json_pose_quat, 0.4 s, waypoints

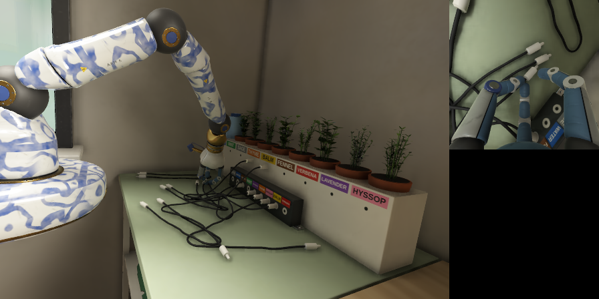R 583 184 34, 8 42 -91, 96 21 18, 18, tips 0 -7 146, 31 18 147, -7 5 145. Base. Camera 214 -677 321, 44 88 -17, 90 -43 8
{"arm": {"position": [0.583, 0.184, 0.034], "rotation": [0.098, -0.598, -0.771, -0.193], "gripper": 0.018, "thumb": [0.000, -0.007, 0.146], "index": [0.031, 0.018, 0.147], "middle": [-0.007, 0.005, 0.145]}, "base": [0.000, 0.000, 0.000]}

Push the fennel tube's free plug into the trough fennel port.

{"arm": {"position": [0.591, 0.147, 0.104], "rotation": [0.055, -0.680, -0.701, -0.206], "gripper": 0.003, "thumb": [0.000, -0.004, 0.144], "middle": [-0.002, 0.002, 0.143]}, "base": [0.001, 0.000, 0.000]}
